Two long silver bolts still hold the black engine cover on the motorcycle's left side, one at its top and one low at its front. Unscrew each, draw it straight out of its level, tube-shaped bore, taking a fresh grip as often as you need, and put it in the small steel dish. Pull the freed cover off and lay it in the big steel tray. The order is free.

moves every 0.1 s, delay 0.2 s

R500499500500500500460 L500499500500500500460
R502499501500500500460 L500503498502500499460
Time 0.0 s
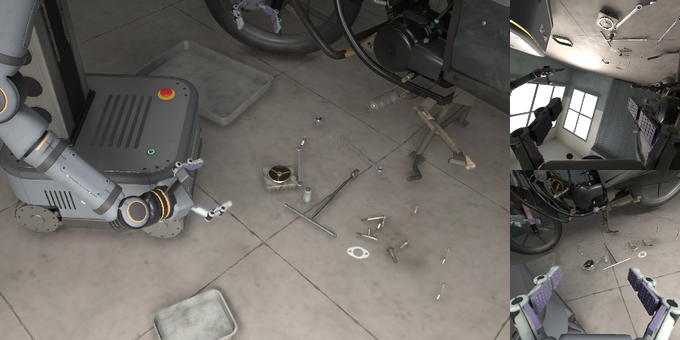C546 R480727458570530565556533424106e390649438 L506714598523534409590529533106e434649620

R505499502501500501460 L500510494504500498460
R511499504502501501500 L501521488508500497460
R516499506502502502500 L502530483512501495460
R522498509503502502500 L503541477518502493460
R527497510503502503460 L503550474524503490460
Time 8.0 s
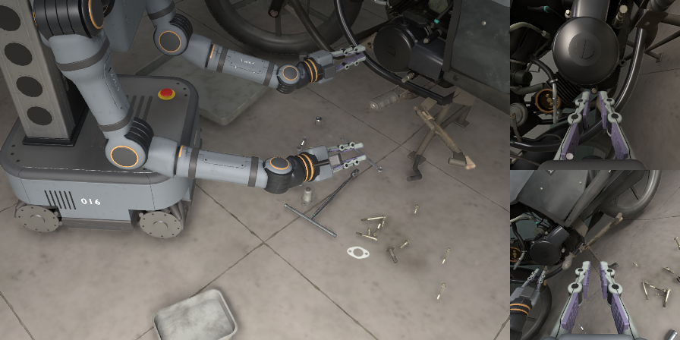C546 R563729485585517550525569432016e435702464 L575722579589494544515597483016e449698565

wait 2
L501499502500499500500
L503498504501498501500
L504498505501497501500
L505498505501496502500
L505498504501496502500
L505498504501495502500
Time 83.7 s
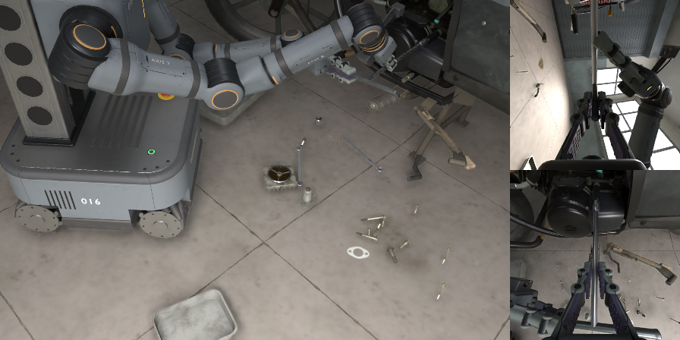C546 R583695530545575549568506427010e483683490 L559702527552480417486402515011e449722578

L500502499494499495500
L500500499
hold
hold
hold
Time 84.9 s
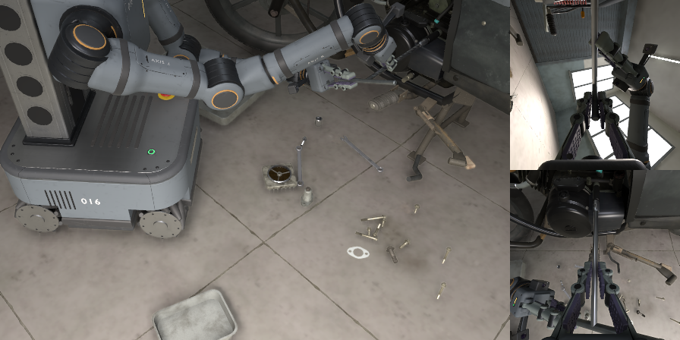C546 R583695530545575549568506427010e483683490 L560706526546454425468412535011e453720574

hold
hold
hold
hold
R499499500503500502500 L499497500502500502500
R499498500505500504500 L499496500504500504500
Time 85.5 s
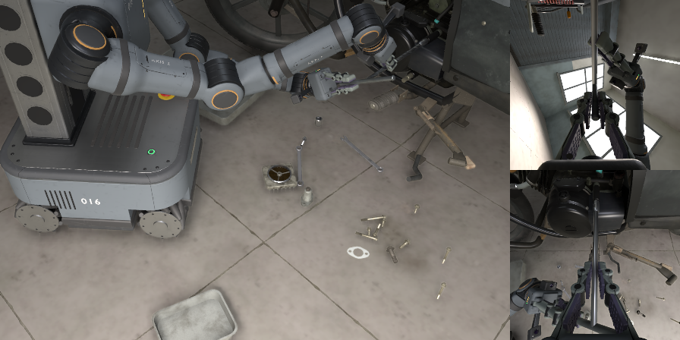C546 R583695530545575549568506427010e483683490 L561707525542444429461418542011e458718572

R500499500506500505500 L498495501506501505500
R500498500506500505500 L498495501506500505500
R499499500504500504500
L499497500
hold
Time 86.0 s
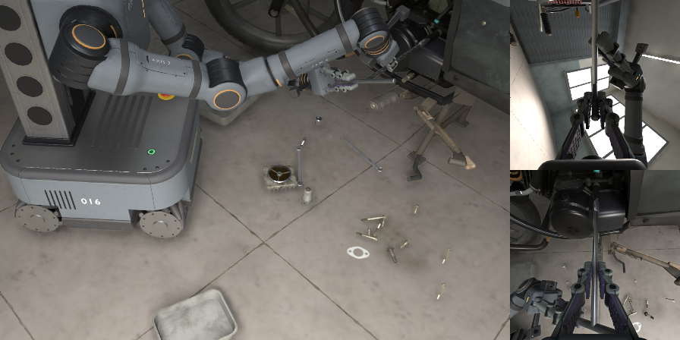C546 R583695529540574554568515428010e484681488 L560706526546452425467413536011e455720574

hold
hold
hold
L500497499
hold
hold
R499498500
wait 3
R499499500500500500510
R499499500500500500509
hold
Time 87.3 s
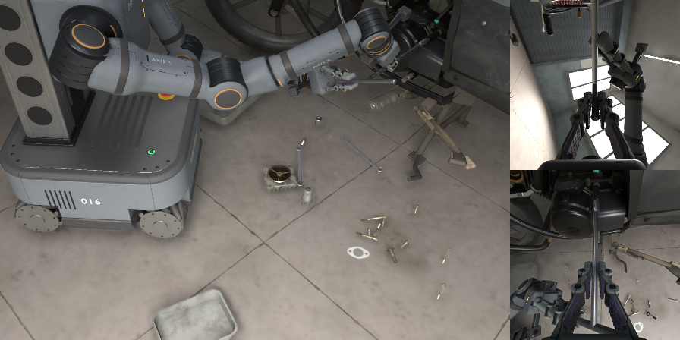C546 R583695529539574554568517428010e485680487 L560706526546453425468412536011e454720574

hold
R498499498 L499497500502500501500
R493500494499500501500 L498494501506501505500
R488501491497500502500 L497492502509501508500
R486502488496499503500 L497490502511500510500
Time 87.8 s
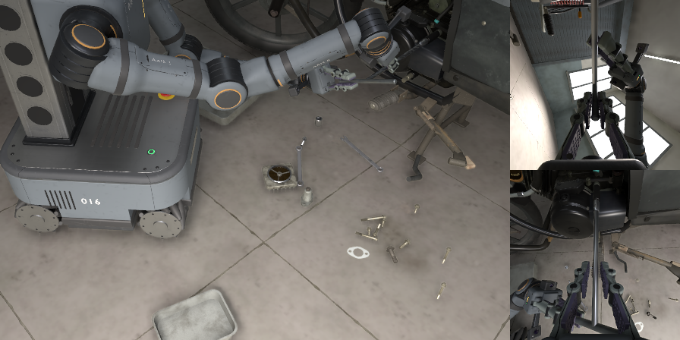C546 R582695529539574554568517428019e485681487 L560706525547456424470411533011e453721574

R485502488495499503500 L497492502510500509500
R485502487495499503500 L498493502507500506500
R486501489496500502500 L499496501503500502500
R491501493
R496499497499500501500
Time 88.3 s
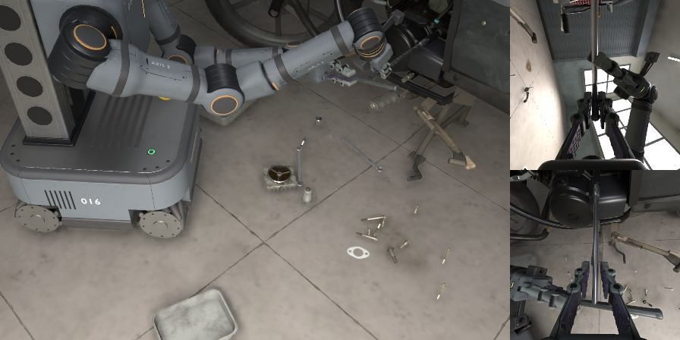C546 R577696524536579550568515428019e483684487 L559703526551472419481404522011e449722577

hold
R499498500499500500481 L499498500
hold
R499499500500500500500
hold
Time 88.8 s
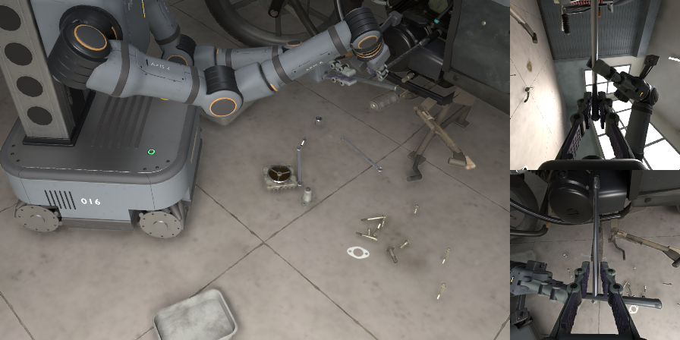C546 R576697523536580548567514427012e482685488 L559703526551472419481404522011e449722577

hold
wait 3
L500498499500500499515
hold
hold
hold
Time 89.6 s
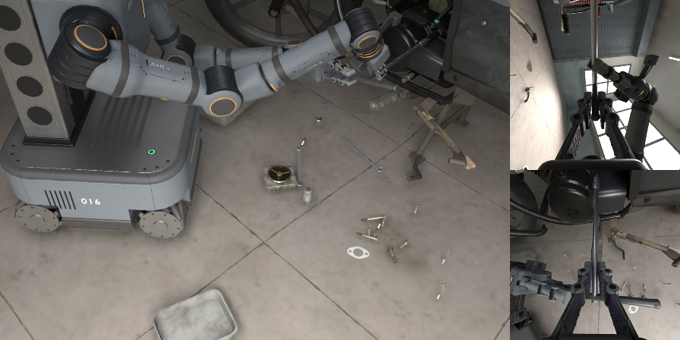C546 R576697523535580548567514427010e482685487 L559703526551472419481404521011e449722577

hold
hold
L500499501500499500500
L503499504500499501500
L508499508500498501500
L513499513501497501500
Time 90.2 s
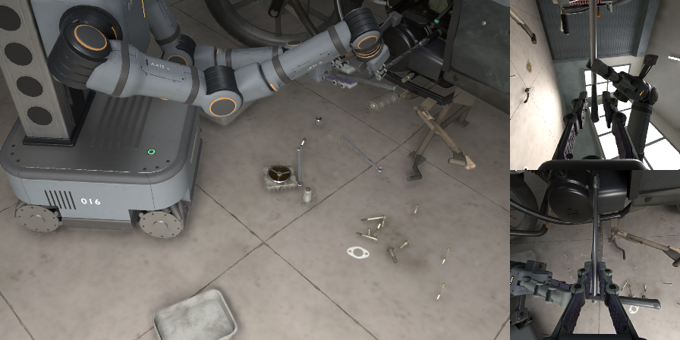C546 R575697523535580549567515427010e482685487 L560703526551471419480404521026e449722577

L517498516502496502500
L522497519504495505500
L525494518507494508500
L524492513511494511500
L521490508514495513500
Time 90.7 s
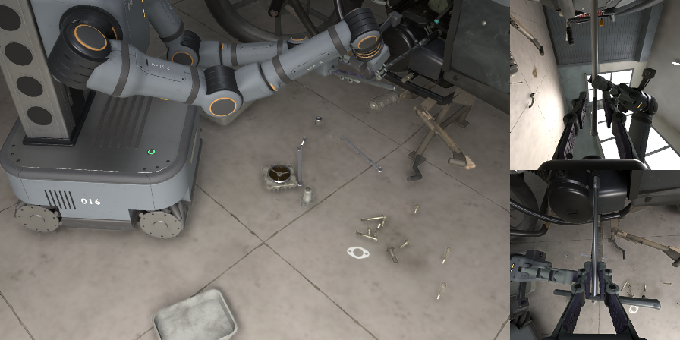C546 R576697523535580549567515427010e482685487 L568702533557478421485403516026e454720581

L519490505516495515500
L519490503516495515500
L518491500517495515500
L516494497516496515500
L514496494516496514500
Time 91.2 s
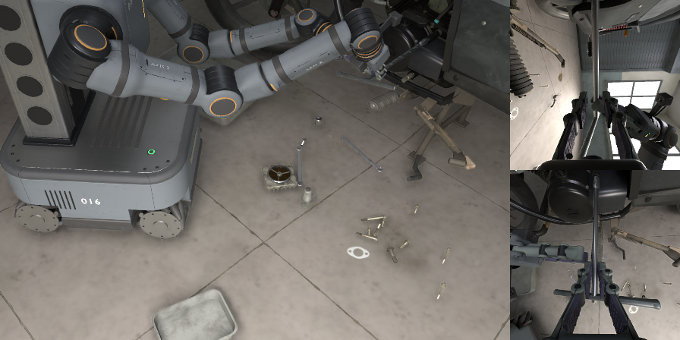C546 R576697523535580548567514427010e482685487 L576699535564508424505400494026e462716582

L512499492515497513500
L509499491513497511500
L507499492511498509500
L504499494508499507500
L503499496505499505500
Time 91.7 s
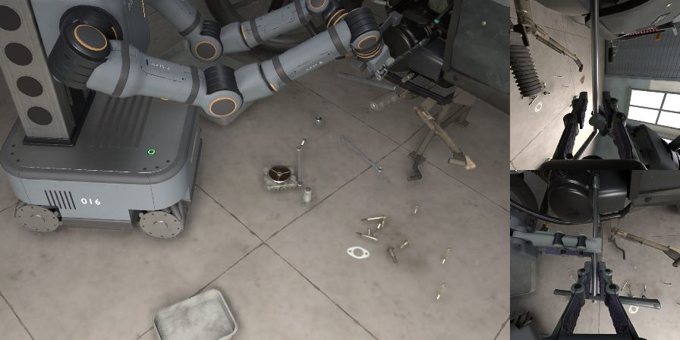C546 R576697523535580548567514427010e482685488 L582698532564535431523406474026e471710576

hold
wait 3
L499499499500500500474
hold
hold
hold
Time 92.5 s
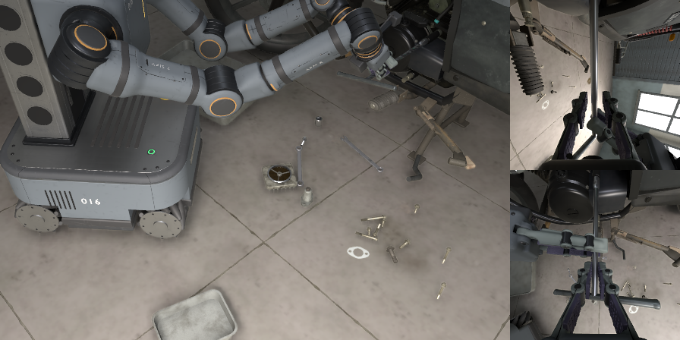C546 R576697523535580549567515427010e482685488 L583698531562540433528409470026e473708574

L500498500
hold
hold
L500498500500500500500
hold
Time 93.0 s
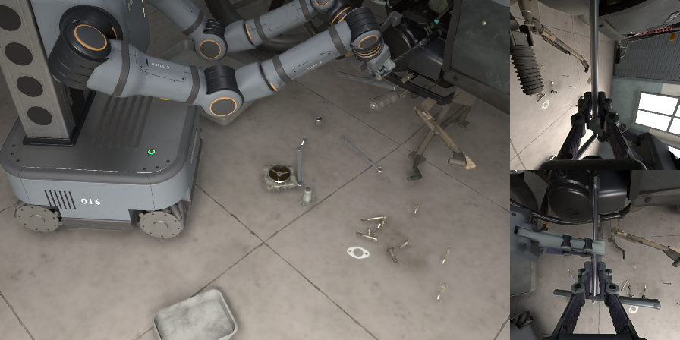C546 R576697523535580548567514427010e482685487 L583699531562541433527409470010e473708574

hold
R499499500500500500512
hold
hold
hold
R499497499
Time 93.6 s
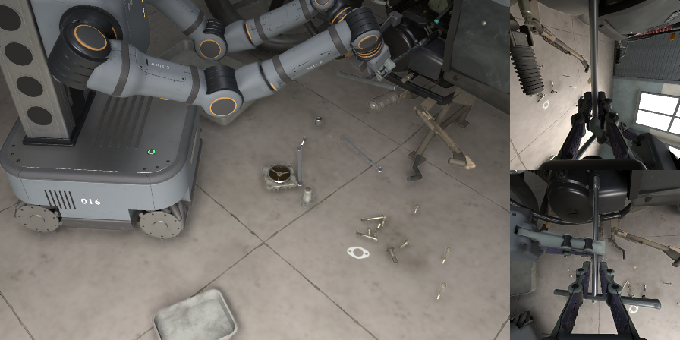C546 R575697523535580548567515427020e482685487 L583699531562541433527409470009e473708574

R497493496
R495487493
R492481489
R489475486500500499500
R487469481501499499500
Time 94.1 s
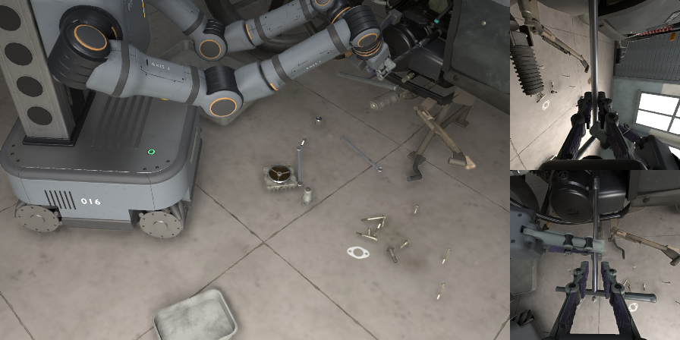C546 R575694522535580548567515427022e483685487 L583699531562541433527409470009e473708574

R486471478503499497500
R487481477507498492500
R489496478511497487478
R492507480514497484500
R493513481515496483500
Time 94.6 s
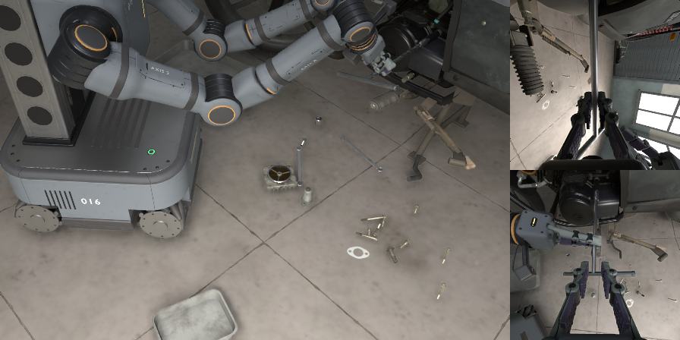C546 R569684513539575553569514429022e482687483 L583698531562541433527409470009e473708574

R494515483515496483500
R493515483515496483500
R494515483516496483500
R494515484516497483500
R497517486516497483500
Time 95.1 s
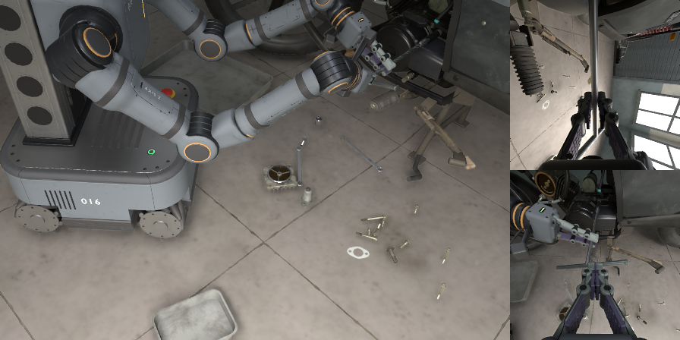C546 R566690505553548570576510436000e468707469 L583698531562541433527409470009e473708574

R501518489515497483500
R507520493515496483500
R513520497515497483500
R518520502514497484500
R520517507512499487500
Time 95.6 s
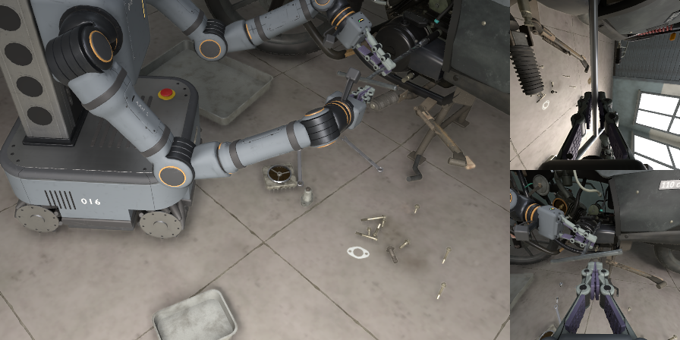C546 R567698501556520580581505442000e459713461 L583699531562541433527409470009e473708574

R520511512508499491500
R518505514504500495500
R514501513
R509499510
hold
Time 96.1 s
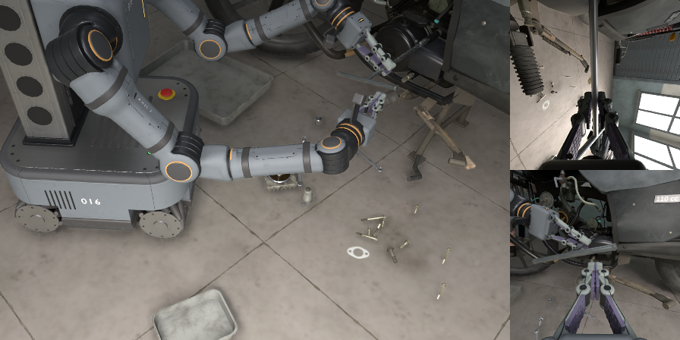C546 R575704504556500583583500444000e462712463 L583699531562541433527409470009e473708574

hold
hold
R501491499
R502483498
R501475498
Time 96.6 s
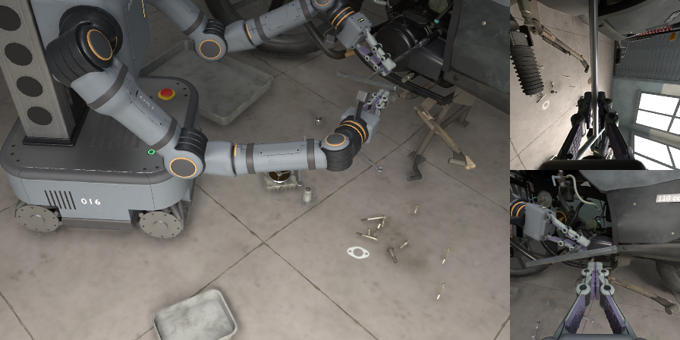C546 R577704506556500583583500444000e464710465 L583699531562541433527409470009e473708574

R499474500
R496473503
R494473506
R491476509
R489478511
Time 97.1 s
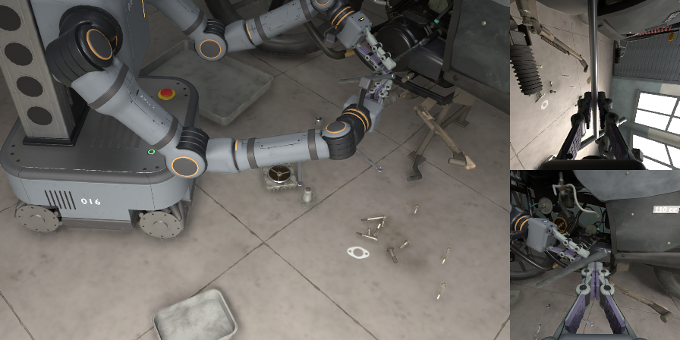C546 R577694506556500583583500444000e465709465 L583698531562540433527408471010e473708574

R487481513
R487485514
R490491511
R494494506
hold
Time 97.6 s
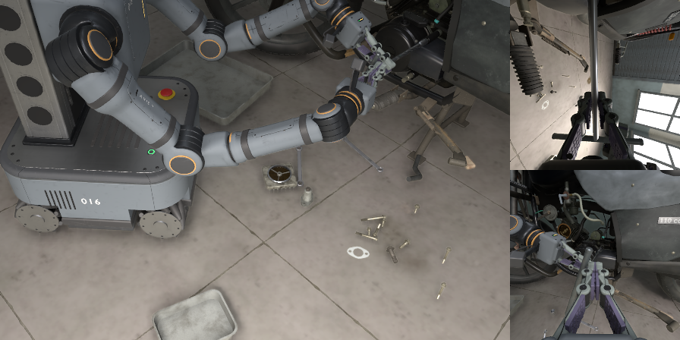C546 R573687511556500583583500444000e463711468 L582698531562540433527408470009e473708574

hold
L500499500
R498501499
R496510494
R491521488
R485531485
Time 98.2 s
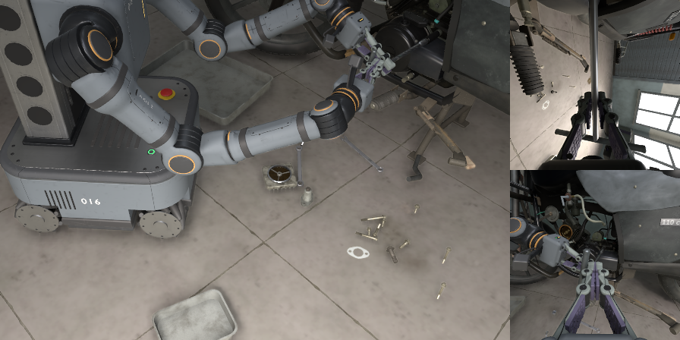C546 R572686512556500583583500444000e463712469 L582699531562540433527409470009e473708574

R479533489
R474526503
R470518518
R473511531
R479511536
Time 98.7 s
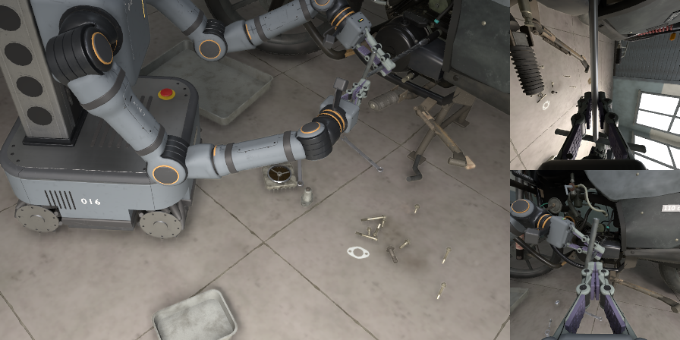C546 R563699510556500583583500444000e452718468 L583699531562541433527409470009e473708574

R494514535
R507518529
R517522512
R521524493
R525520478
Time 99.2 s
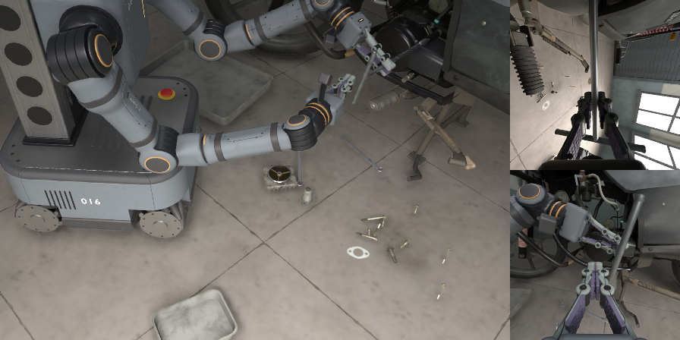C546 R560705523556500583583500444000e447720478 L583699531562541433527409470009e473708574

R527514471
R528502469
R528491469
R525479472
R521470477
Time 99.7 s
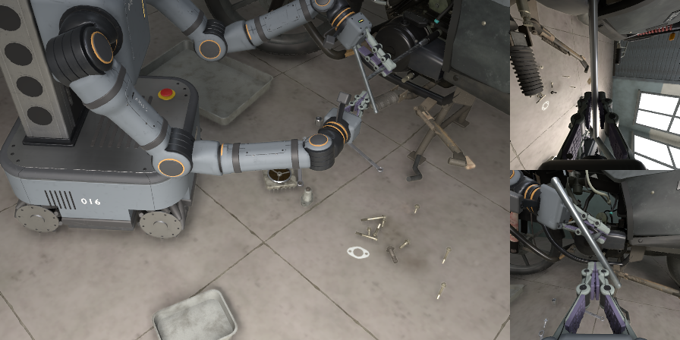C546 R570711514555500583583500445000e456716471 L583699531563540433527408470010e473708573

R514462485
R507458492
R498457502
R491458509
R483464518
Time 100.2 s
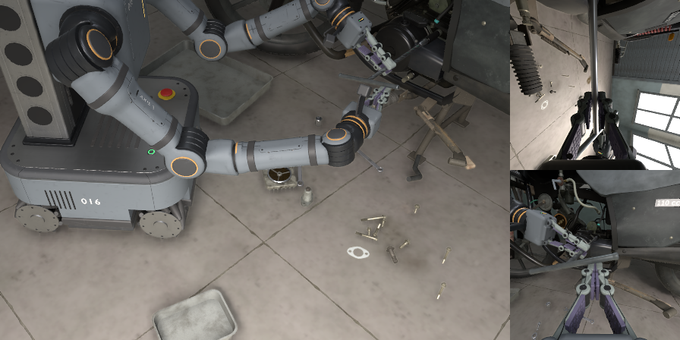C546 R577698506556500583583500444000e465710465 L583698531562540433527408471010e473708574

R479471522
R483483517
hold
R497497503
hold
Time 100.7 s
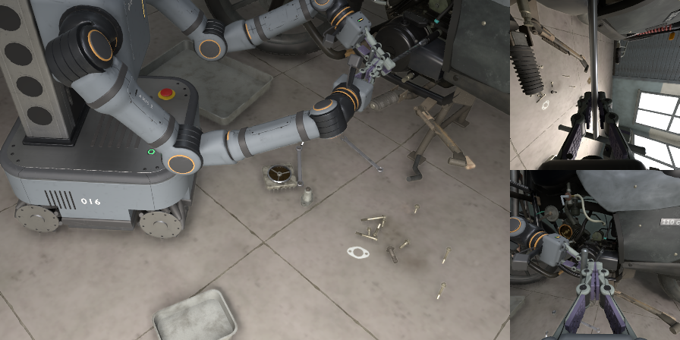C546 R571686513557500582582500443000e462712470 L582698531562540433527409470009e473708574

hold
R497510493
R494522485
R487534482
R481534486
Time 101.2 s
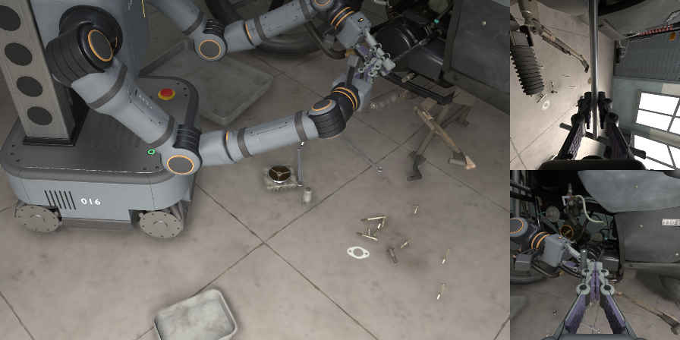C546 R570687512556500583583500444000e462712469 L582699531562541433527409470009e473708574

R474527502
R470518517
R472512531
R479511536
R494514535
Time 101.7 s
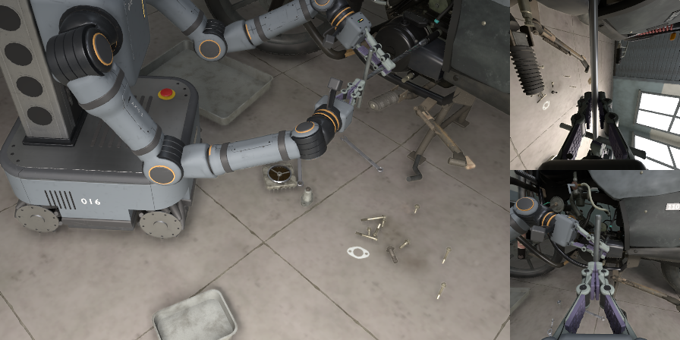C546 R561699511556500583583500444000e452718467 L582699531562541433527409470009e473708574

R508518529
R517522512
R521524493
R524520478
R527513471
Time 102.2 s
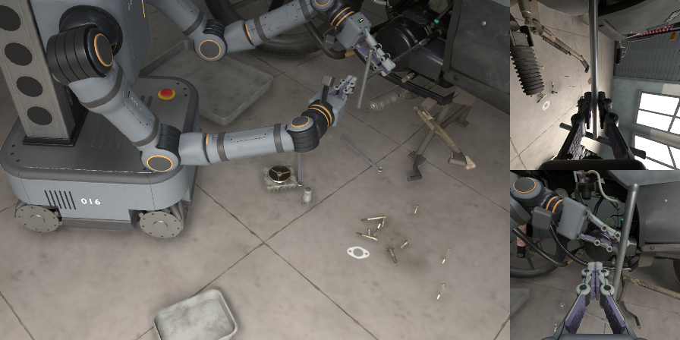C546 R561707523556500583583500444000e449719479 L582699531562541433527409470009e473708573

R528502469
R528491469
R525478472
R521469477
R514462485
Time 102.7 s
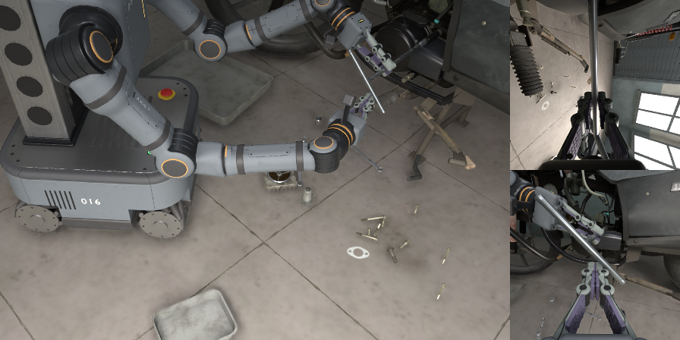C546 R573710511555500583583500445000e459714469 L583699531563540433527408470010e473708573

R507458493 L499499501
R498457502
R491457510
R483464518
R478474521
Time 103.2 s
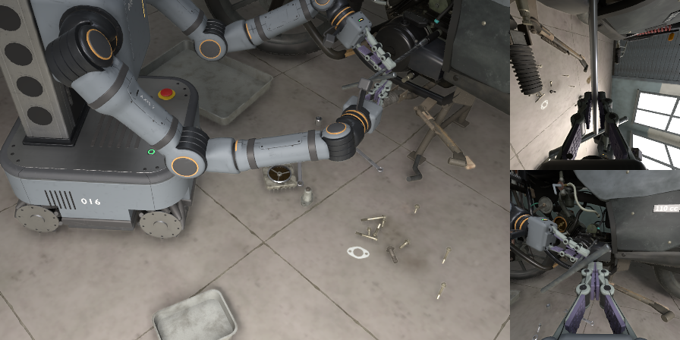C546 R577695507556501583583500444000e465709465 L583698531562540433527408471010e473708574

R481495509
R485515494
R485530485
R480534487
R474527502
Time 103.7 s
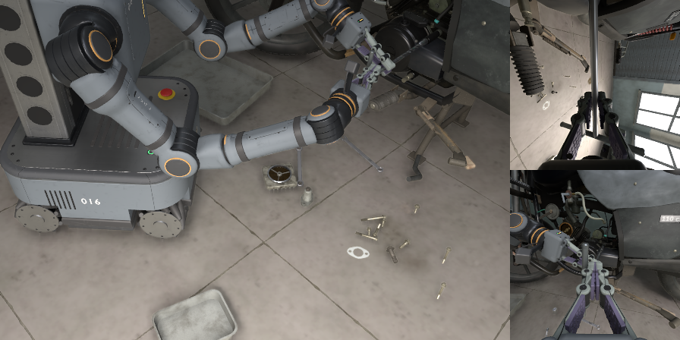C546 R570690510556500583583500444000e461713468 L582699531563541433527409470009e473708574

R470518517
R473512531
R479511536
R494514535
R507518529
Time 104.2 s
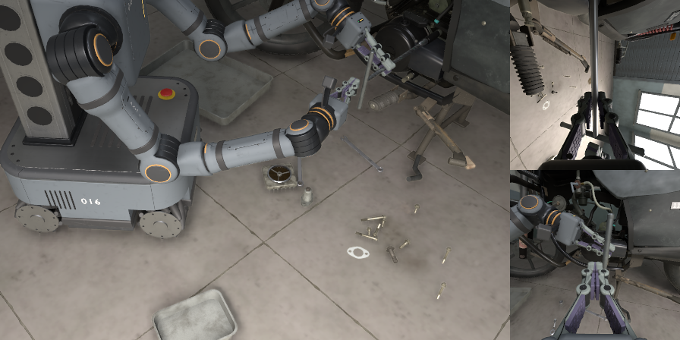C546 R559700514556500583583500444000e449720470 L582699531562541433527409470009e473708574

R517523512
R521524493
R525520477
R527512471
R528502469
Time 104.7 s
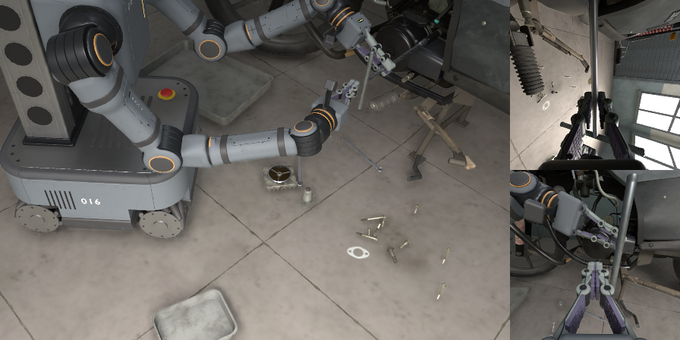C546 R563709521556500583583500444000e450719477 L582699531563541433527409470009e473708573

R528491469
R525479473 L498498501
R521469477 L498498501
R514462485
R507458492
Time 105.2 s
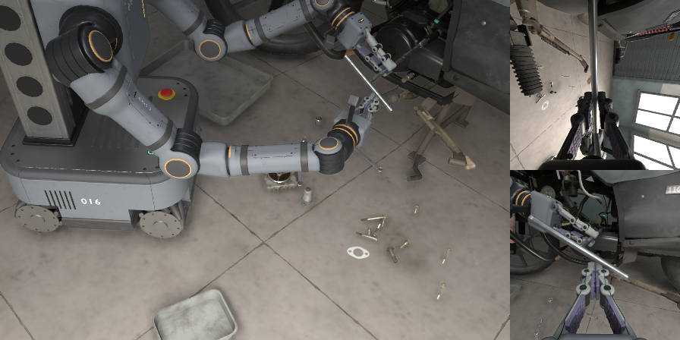C546 R575708509555500583583500445000e461713467 L583698531563540433527408470010e473708573

R498456502
R490457510
R482464518
R479473522
R483482517
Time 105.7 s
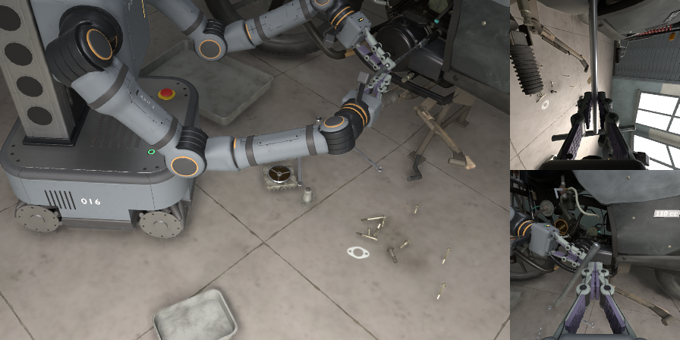C546 R576691508556500583583500444000e465710465 L582698531562540433527409470010e473708574

R491491510
hold
hold
R499499501
R497499503
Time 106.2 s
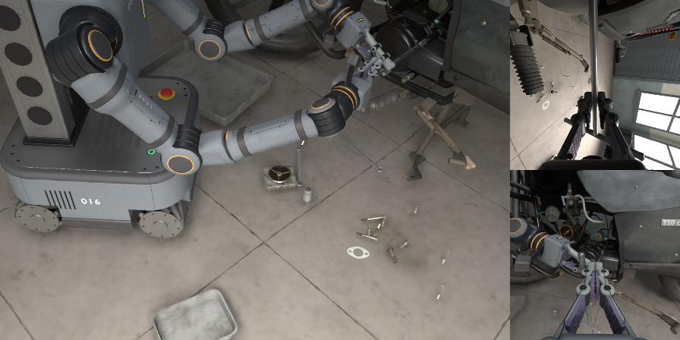C546 R571686513556500583583500444000e462712470 L582698531562540433527409470010e473708574

R489500511
R482501517
R486505505
R494511486
R497522472
R494529472
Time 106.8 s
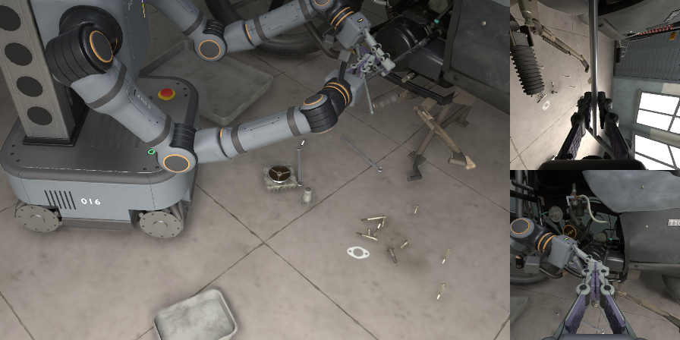C546 R566686516556500583583500444000e458715472 L582699531562541433527409469010e473708573

R486533488
R482533505
R484533518
R492532522
R506530521
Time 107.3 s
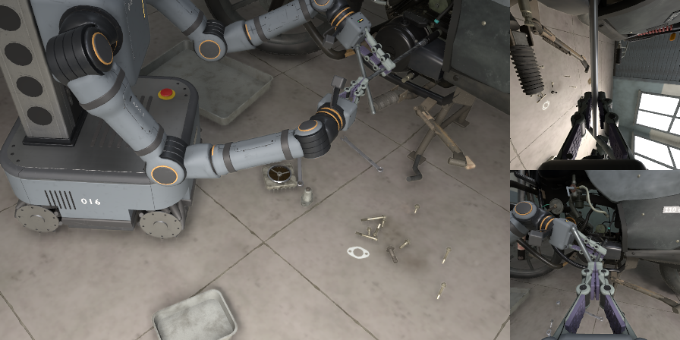C546 R562699510556500583583500444000e451719468 L582699531563541434527409470009e473708573

R519526516
R526517502
R527509488
R525498478
R524488475
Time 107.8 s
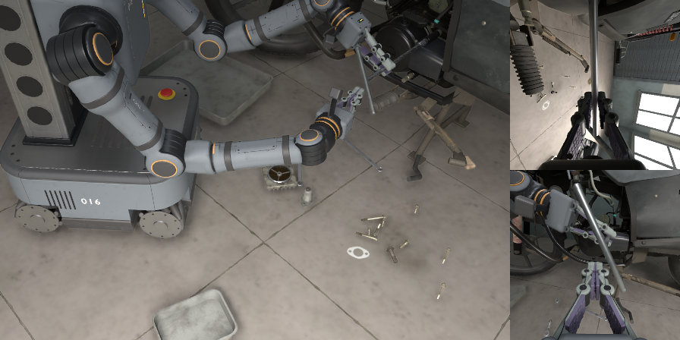C546 R566710517556499583583500444000e453718472 L582699531563541434527409470009e473708573

R521478476
R517471480
R511465487
R506462493
R499460501
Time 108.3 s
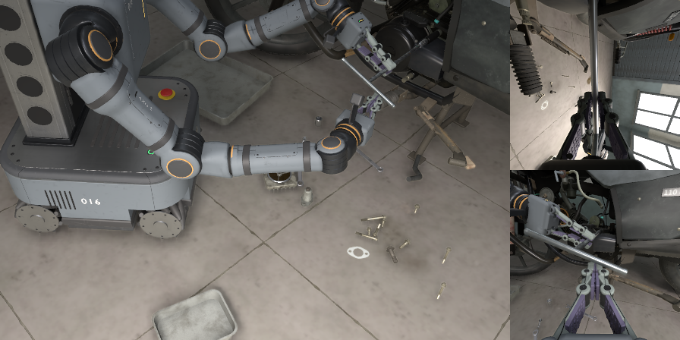C546 R576706507556500583583500444000e463711466 L583698531563540433527408471010e473708573

R493461507
R487466514
R482471519
R478480523
R477486524
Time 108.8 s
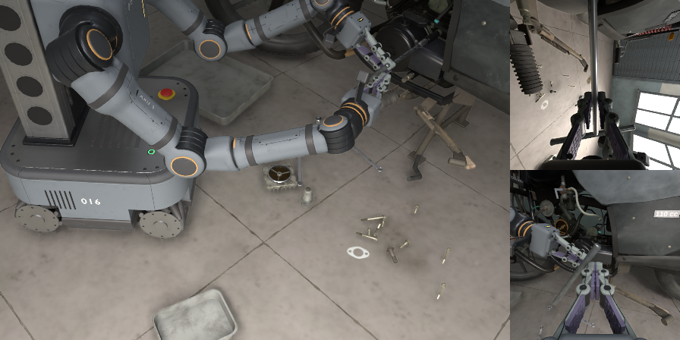C546 R575691508556500583583500444000e465710466 L582698531562540433527408470010e473708574

R483493518
R490496510
hold
hold
hold
